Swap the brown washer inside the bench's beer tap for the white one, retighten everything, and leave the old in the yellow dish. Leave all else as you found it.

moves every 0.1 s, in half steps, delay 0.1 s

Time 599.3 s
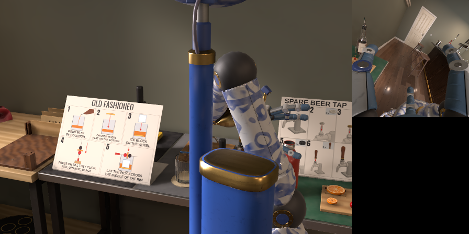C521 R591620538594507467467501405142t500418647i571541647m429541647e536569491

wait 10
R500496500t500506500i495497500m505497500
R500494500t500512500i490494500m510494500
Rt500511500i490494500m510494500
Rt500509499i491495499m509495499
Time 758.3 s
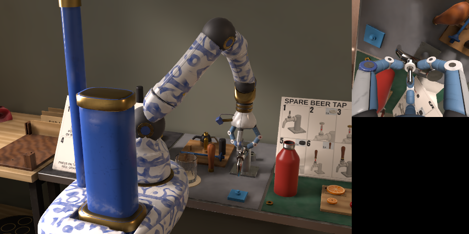C521 R563672622500600500539500592032t500476632i521512632m479512633e533559566

R500436498t500498500i501501500m498501500
R501430492500504500500
R511438469500510500500m499501500
R525450439500514500500
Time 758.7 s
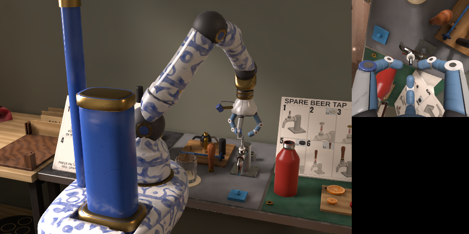C521 R563659621500600500540500592035t500474632i522512632m478513633e526553563

R535468413500518502500e471484456
R541486402500520502500
R542498398498522500500
R542500398498522500500
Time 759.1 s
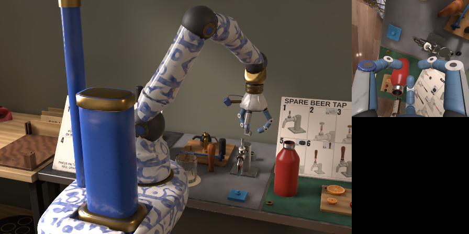C521 R571652603500600501553500585036t500474632i522512632m478513633e518549554

R539514403500524500500
R535542413500524500500
R526570433498524500500
R518592456498524500500e552532481
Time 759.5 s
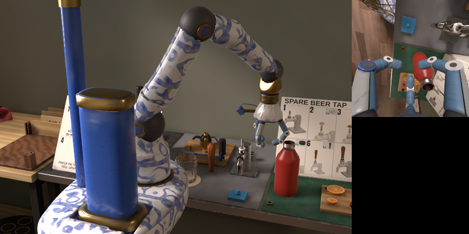C521 R578655585500600501565500576036t500474632i522512632m478513633e519550549

R511604473498524500500e561540488
R507608485498522500500e561544500
R501604492498518498500e559544510
R501596496498516498500
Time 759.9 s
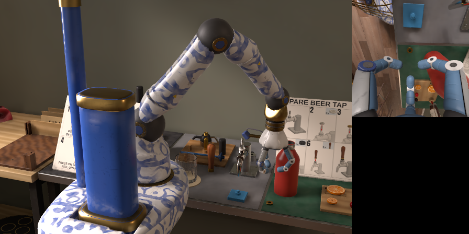C521 R581679578499600500578501563036t500474632i522513632m478513633e534561547

R500576500500512498500
R500552500
R500528500
R500512500
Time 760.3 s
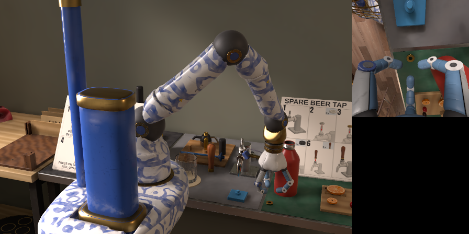C521 R581693577500600500582500557036t500474632i522513632m478513633e540566549

hold
R500500502
hold
hold
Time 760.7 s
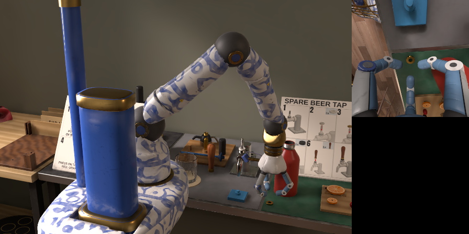C521 R581694577500600500582500557036t500474632i522513632m478513633e541567549

hold
R500510498
R502522498
R504530499
R502530498
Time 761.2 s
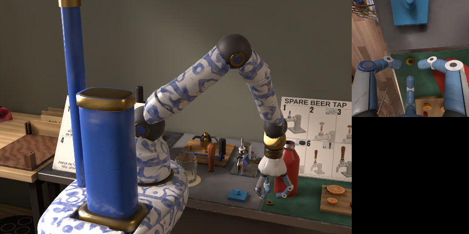C521 R581697577500600500582500557036t500474632i522513632m478513633e543568550

R500526500
R500522500
R500512500
R500504500
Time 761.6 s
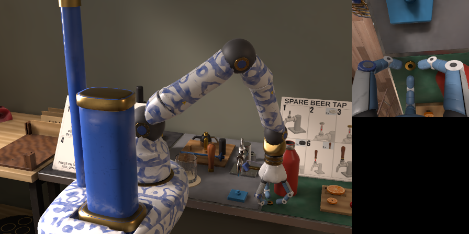C521 R582703577500600500582500557036t500474632i522513632m478513633e546572551

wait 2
R500502500
R500504500
R500506500
R500508500
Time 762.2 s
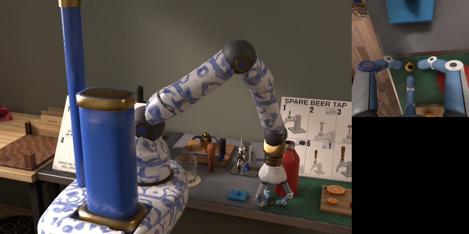C521 R582703577500600500582500557036t500474632i522513632m478513633e546572551

R500508500
R500506500
R500500500
Ri500501501
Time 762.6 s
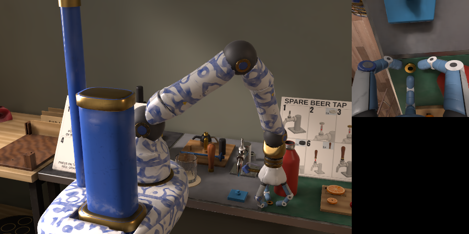C521 R582704577500600500582500557035t500474632i522513632m478513632e547573552

Rm499500501
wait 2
R500500500
Rt500505500i497498500m503498500
Ri496498500m504498500
Rt500505500i496497500m504498500
Rt500503500i496498500m504498500
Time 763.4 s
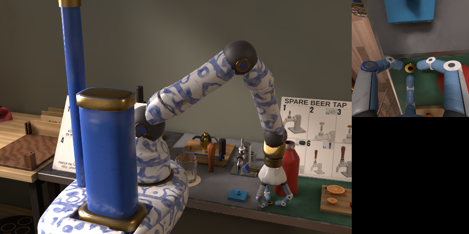C521 R582704577500600500582500557029t500478632i519511632m480511632e547573552

Rt500503500i496498500m504498500
Rt500503500i496498500m504498500
R500502500t500503500i496498500m504498500
Rt500499500i501500500m504497500
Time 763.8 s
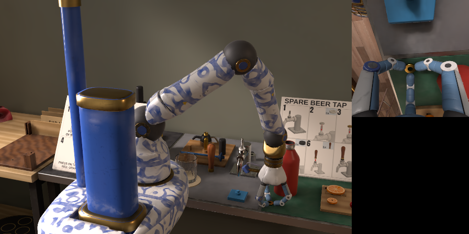C521 R582704577500600500582500557020t500481632i515509632m485509632e547573552

Rm504497500
Rt500501499i498498499m501499499
Rt500504498i494497497m502499498
hold
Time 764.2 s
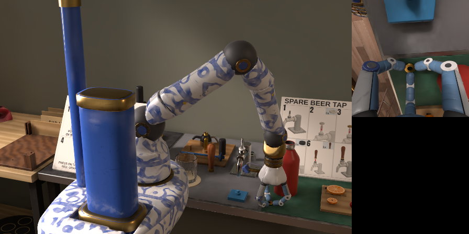C521 R582704577500600500582500557018t500481632i515509632m487508632e547573552

R500500500
Rt500503499i497497498m503498498
hold
hold
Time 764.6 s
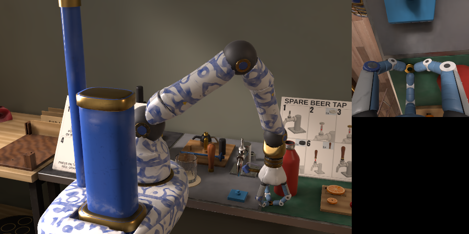C521 R582704577500600500582500557018t500482632i514509632m486508632e547573552

R500488500
R500472500
R500456500500498500500
R498444502500494500500
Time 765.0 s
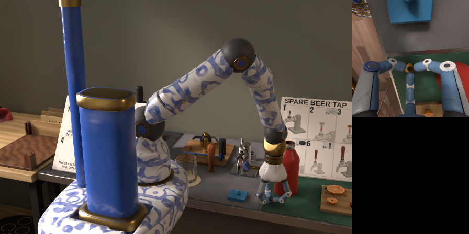C521 R582699577500600500582500558017t500482632i514508632m487508632e544569550

R498424502500490500500
R499406504500484500500
R499396506500480502500
R496390510500478502500e442456484
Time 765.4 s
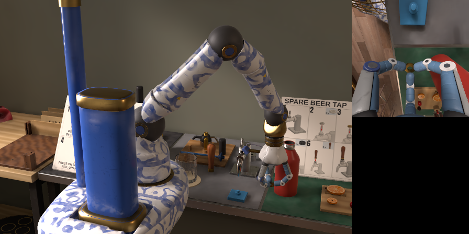C521 R581683577501600500576500564017t500482632i514508632m487508631e536562548

R495390515500478502500
R493392519500476500500
R488398532502476502500
R482406548502476502500
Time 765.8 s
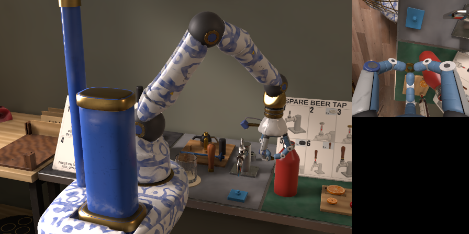C521 R579658582501600500563500578017t500482632i514508632m487508631e521551548

R472438570500474502500
R464470589500474500500
R460490601500476500500e510502526
R458498602500478502500
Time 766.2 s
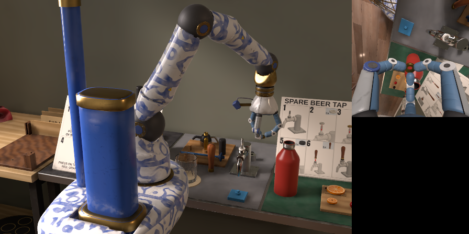C521 R574650597501600499550500587017t500482632i514508632m487508631e517548552

R458506600502478502500
R461514599502480500500
R468530578502484500500
R479546551502488500500
